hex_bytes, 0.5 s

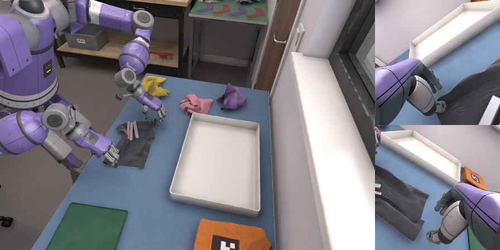R -271 686 538, 2 100 7, 97 0 -24, 45, tips 15 17 124, 21 77 125, 4 77 125, -12 78 122. L -125 723 775, 5 100 -4, -98 5 20, 26, tips 15 -26 124, 21 -67 125, 4 -67 125, -12 -67 122. Base. Camera 762, 2 69 72, 100 -3 0

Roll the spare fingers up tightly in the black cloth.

80080080080080080087E8008008008008008008008008008008008008258747278097FB77A9A67FE8498008007BA8007FF7B48007FF7B4801800800800
